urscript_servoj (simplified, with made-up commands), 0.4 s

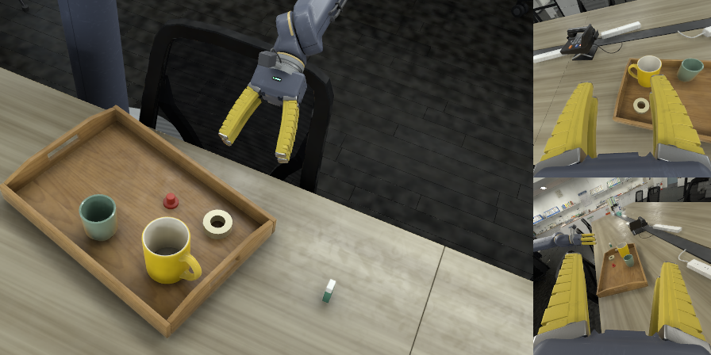R joints 42 59 -60 129 48 -16 -130, 525 -111 353, 52 84 -15, 73 -53 -43, 110. L joints 7 71 -24 102 -136 17 13, 623 520 226, 88 -22 -43, -27 -96 -7, 86. Camera 1380 569 1097, -62 -2 -78, -13 99 8
right: servoj([0.7293, 1.0314, -1.0465, 2.2601, 0.8374, -0.2707, -2.2672])
right: rq_move(0)
left: servoj([0.1281, 1.2479, -0.4177, 1.7837, -2.3658, 0.3036, 0.2200])
left: rq_move(57)

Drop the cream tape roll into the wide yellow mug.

right: servoj([0.7303, 1.0319, -1.0479, 2.2603, 0.8380, -0.2694, -2.2683])
left: servoj([0.4846, 1.1818, -0.8650, 1.5967, -1.8159, 0.3301, -0.3585])
left: rq_move(58)
